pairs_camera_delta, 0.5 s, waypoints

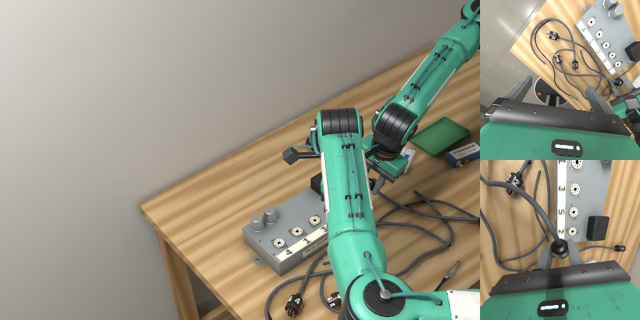R 308 59 1593, -13 66 74, -73 -57 37, 30. L 197 99 1333, 10 75 65, 30 -65 70, 110. Camera 1262, -10 -75 -66

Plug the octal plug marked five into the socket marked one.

R: position x=-150 y=+17 z=-44 rotation rx=-22.3 ry=-5.8 rz=+22.5 grip=-30 | L: position x=+0 y=+0 z=+0
